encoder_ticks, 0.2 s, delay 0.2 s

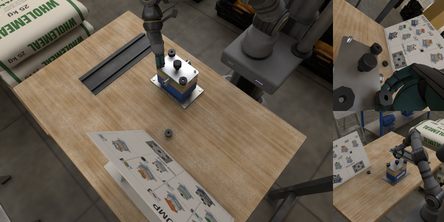R joints 2 35 -50 79 64 88 -108, 491 -179 988, 2 0 -100, 64 76 2, 22, tips 10 21 104, 20 55 105, 5 55 105. Torso joints 487. Base. Camera 825 200 1603, -30 -32 -90, -70 72 -2
2070,2452,1474,2947,2779,3044,824,22,10,21,104,20,55,105,5,55,105,487,0,0,2048

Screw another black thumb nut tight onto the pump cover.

2070,2451,1474,2947,2779,3044,824,27,11,17,105,20,58,105,5,58,105,487,0,0,2048
